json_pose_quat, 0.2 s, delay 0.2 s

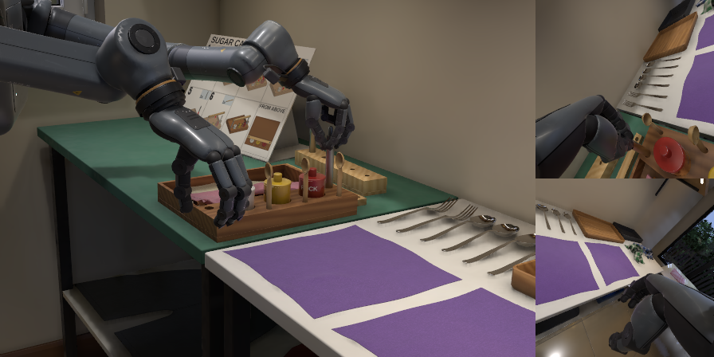R 411 -489 957, 0 -1 -100, 76 -65 1, 55, tips 16 11 124, 27 82 125, 6 83 125, -16 83 121. L 698 -78 932, 10 4 -99, -97 24 -9, 0, tips 17 -37 123, 23 -46 122, 6 -61 125, -14 -43 57. Base. Camera 294 -1378 1264, 20 94 -29, 98 -21 2
{"right": {"position": [0.411, -0.489, 0.957], "rotation": [0.003, 0.908, 0.418, 0.000], "gripper": 0.055, "thumb": [0.016, 0.011, 0.124], "index": [0.027, 0.082, 0.125], "middle": [0.006, 0.083, 0.125], "ring": [-0.016, 0.083, 0.121]}, "left": {"position": [0.698, -0.078, 0.932], "rotation": [0.050, -0.615, 0.787, -0.016], "gripper": 0.000, "thumb": [0.017, -0.037, 0.123], "index": [0.023, -0.046, 0.122], "middle": [0.006, -0.061, 0.125], "ring": [-0.014, -0.043, 0.057]}, "base": [0.000, 0.000, 0.000]}

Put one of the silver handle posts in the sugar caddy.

{"right": {"position": [0.412, -0.489, 0.956], "gripper": 0.056, "index": [0.026, 0.083, 0.125], "ring": [-0.015, 0.083, 0.121]}, "left": {"position": [0.698, -0.078, 0.919], "rotation": [0.046, -0.616, 0.786, -0.011], "thumb": [0.021, -0.068, 0.108], "index": [0.023, -0.035, 0.116], "middle": [0.006, -0.036, 0.110], "ring": [-0.013, -0.043, 0.057]}}
